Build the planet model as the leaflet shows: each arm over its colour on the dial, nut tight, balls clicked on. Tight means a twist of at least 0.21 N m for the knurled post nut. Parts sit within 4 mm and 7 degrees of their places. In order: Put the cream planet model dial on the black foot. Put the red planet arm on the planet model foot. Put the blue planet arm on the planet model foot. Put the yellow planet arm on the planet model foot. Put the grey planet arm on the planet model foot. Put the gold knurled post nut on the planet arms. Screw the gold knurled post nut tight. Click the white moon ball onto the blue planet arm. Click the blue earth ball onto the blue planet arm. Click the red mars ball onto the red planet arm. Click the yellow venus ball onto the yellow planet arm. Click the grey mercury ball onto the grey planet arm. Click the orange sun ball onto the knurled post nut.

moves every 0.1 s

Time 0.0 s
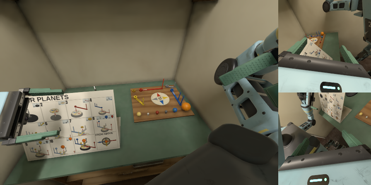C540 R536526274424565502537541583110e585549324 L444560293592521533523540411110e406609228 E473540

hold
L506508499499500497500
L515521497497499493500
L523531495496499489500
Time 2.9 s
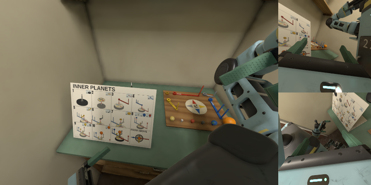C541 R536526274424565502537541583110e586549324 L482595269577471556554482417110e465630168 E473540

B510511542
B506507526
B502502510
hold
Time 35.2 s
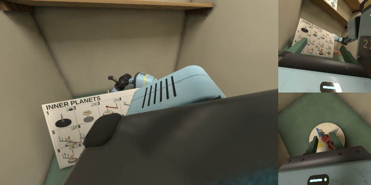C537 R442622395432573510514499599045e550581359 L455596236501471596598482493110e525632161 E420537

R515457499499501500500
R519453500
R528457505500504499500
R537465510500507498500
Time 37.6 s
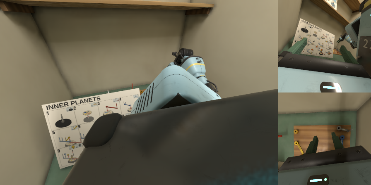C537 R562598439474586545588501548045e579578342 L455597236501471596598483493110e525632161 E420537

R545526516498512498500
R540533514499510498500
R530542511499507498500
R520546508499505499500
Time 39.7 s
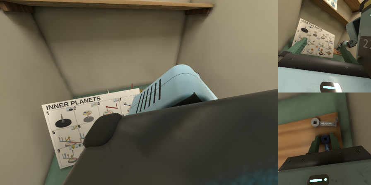C537 R582636448484587546595500533027e569582348 L455597236501471596598483493110e525632161 E420537

hold
R500498500
R500486500
R500471500
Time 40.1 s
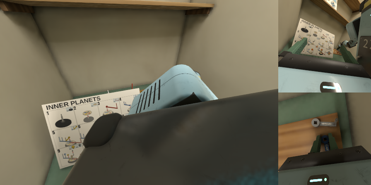C537 R582633448484587546595500532026e570581348 L455597236501471596598482493110e525632161 E420537

R496458499500502500500e512492494
R490451498500503500500e512492493
R481452495500506499500e513494491
R473457491500508500500e511499490
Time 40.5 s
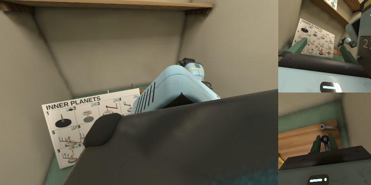C537 R577614446487587547596500528026e576578344 L455597236501471596598483493110e525632161 E420537

R464465488500511500500e507503492
R458473487500513500500e503504495
R453480486500513500500e498505499
R452486484500514500500
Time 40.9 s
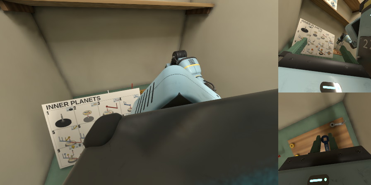C537 R560600440496587549599499510026e578580342 L455596236501471596598483493110e525632161 E420537

R451490484500515500500
R450493483500515500500
R449495483500514500500
R449497483500514500500
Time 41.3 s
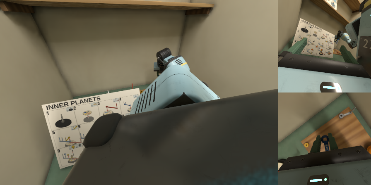C537 R539597432506587549599499488026e574581346 L455597236501471596598483493110e525632161 E420537

R450499483500515500500e484489517
R450499483500515500500e484481519
R450499482500515500500e481476521
R450500482500515501500e475477522
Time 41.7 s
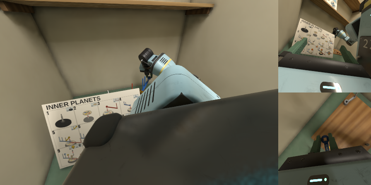C537 R517597424517587546594499466026e566573354 L455597236501471596598482493110e525632161 E420537

R450501482500515501500
R450500482500515500500
R449499482501515500500
R449499482501515501500
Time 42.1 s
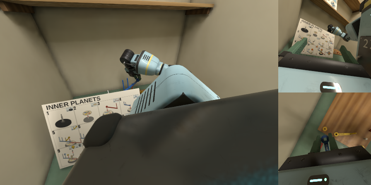C537 R495597416527587541584499446026e550565363 L455597236501471596598482493110e525632161 E420537

R450500481500515501500
R450500481500514501500
R450499482500514501500
R450500482500515501500
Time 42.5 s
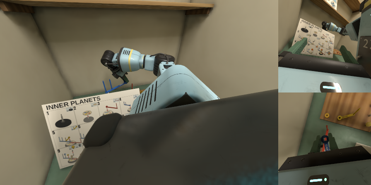C537 R473597407535587534570500429026e528550369 L455597236501471596598483493110e525632161 E420537

R449500482501515500500
R449501481501514500500e440480492
R449501481500514501500
R452504482500514501500
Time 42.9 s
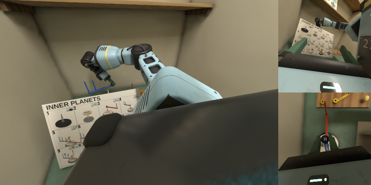C537 R451598399542587525552499415026e502541365 L455597236501471596598482493110e525632161 E420537

R460506485501511501500e451493482
R471508489500508501500e464495483
R485505494500504501500
hold
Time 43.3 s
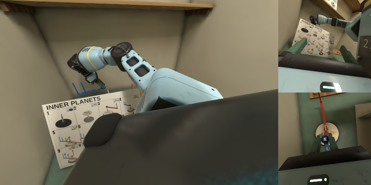C537 R438601393545587519540500409026e485539358 L455597236501471596598482493110e525632161 E420537

hold
hold
hold
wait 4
R500499501
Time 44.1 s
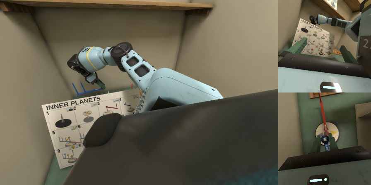C537 R438601394545587520541500409026e485539358 L455597236501471596598483493110e525632161 E420537

hold
hold
hold
R508504502
R516508505
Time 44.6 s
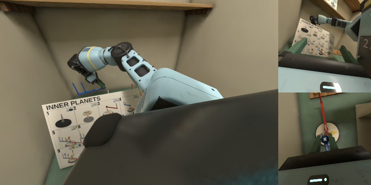C537 R439601394545587520541500409026e486539359 L455597236501471596598482493110e525632161 E420537

R517510506
R511511503
R505512501
R502514501
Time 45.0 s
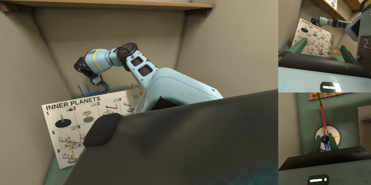C537 R444606396545587520541500409026e491540361 L455597236501471596598483493110e525632161 E420537

R501517500
R500519500
R500523500
R500525500
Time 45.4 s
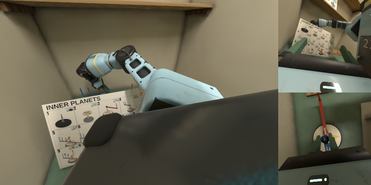C537 R444614396544587519540500409026e489543361 L455597236501471596598483493110e525632161 E420537

R501527501501499500500
R501524501
R501514501
hold
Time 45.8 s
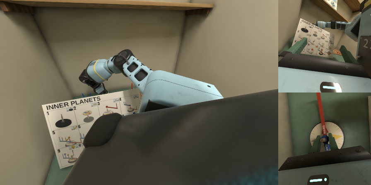C537 R444624396544587520541500409026e487547360 L455597236501471596598482493110e525632161 E420537

hold
hold
hold
R501501501500500500520
hold
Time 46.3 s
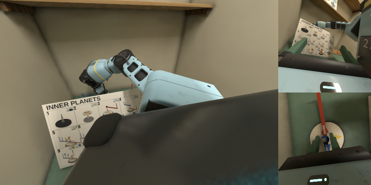C537 R444624396544587520541500409040e487547360 L455597236501471596598482493110e525632161 E420537

hold
hold
R498491499
R496476498
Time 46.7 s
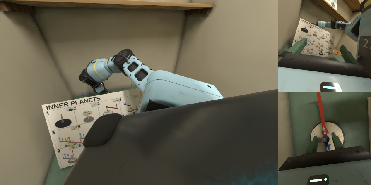C537 R444621395544587520541500409046e487546360 L455597236501471596598482493110e525632161 E420537

R498465499500497500500
R503462500499491500500
R510468503499486500500
R515479505499483500500e533494511
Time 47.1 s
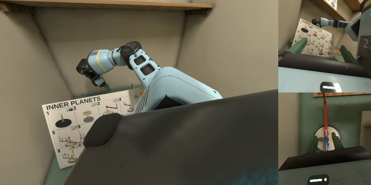C537 R446606396540588526555500416046e495539363 L455597236502471596598483493110e525632161 E420537

R517489505499482500500
R517493505499482500500
R517495506499482501500
R518497506499482501500
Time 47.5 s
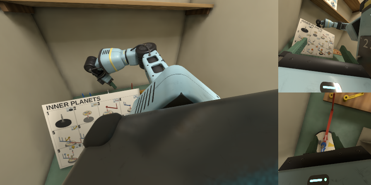C537 R454603399530589535576501435046e510540367 L455597236502471596598483493110e525632161 E420537

R519499505499482500500
R519499505499482500500
R518500505498482500500
R518501505498482500500
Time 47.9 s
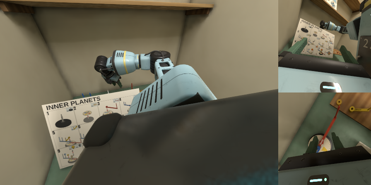C537 R462603401519589541591500458046e526549369 L455597236502471596598483493110e525632161 E420537

R519501505499482500500
R519501505499482500500
R519501505499482500500
R518501505499482500500
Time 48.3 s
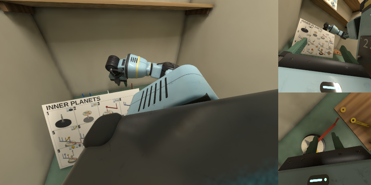C537 R470603404506590544599501485046e541563366 L455597236502471596598483493110e525632161 E420537

R518501504498481500500
R518500504498481499500
R519500504499482499500
R519501504499482500500
